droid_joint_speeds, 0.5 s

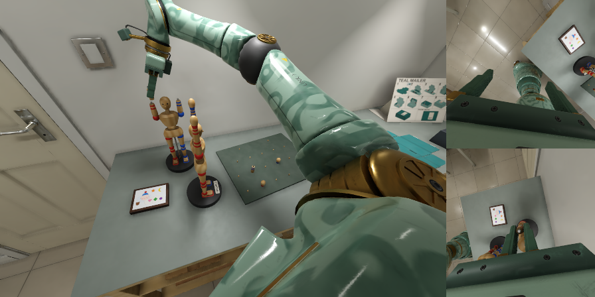R joints 115 32 -94 50 -98 103 -74, 655 -249 349, 20 36 -91, 87 -49 -1, 14. L joints 144 43 -110 108 162 -114 97, 418 200 380, 0 0 -100, 0 -100 0, 110. Torso joints 310. Base. Head -46 42. Camera 136 -60 552, 52 -53 -67, -72 -70 0

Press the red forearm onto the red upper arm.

[-0.07, 0.02, 0.03, 0.05, 0.01, -0.09, 0.06, 1.00, 0.00, 0.00, 0.00, 0.00, 0.00, 0.00, 0.00, 0.00, 0.000, 0.000, 0.000, 0.000, 0.00, 0.00]
